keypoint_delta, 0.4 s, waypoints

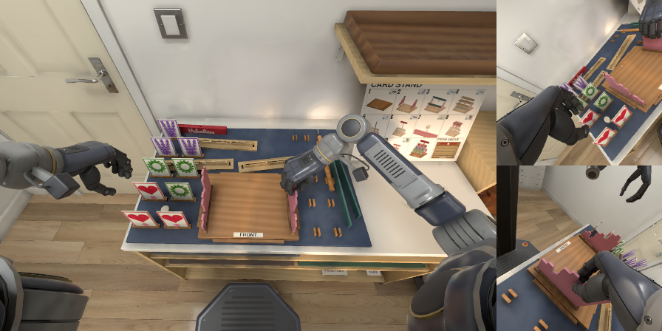R 138 558 305, -3 100 -7, -97 -5 -23, 0, tips 15 39 124, 19 56 126, 5 53 125, -13 49 121, -28 51 110. L -289 403 243, 0 100 0, -32 0 -95, 30, tips 15 -24 124, 21 -69 125, 4 -69 125, -12 -70 122, -28 -72 109. Base. Head 0 54. Camera 683, 0 81 58, 100 0 0

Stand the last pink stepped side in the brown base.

R499502501496500500505500502t499522491i501483493m499498500r501497499l500500500 L500500500501500504498500496t500500500i500501500m500500500r500500500l500500500 B500500500
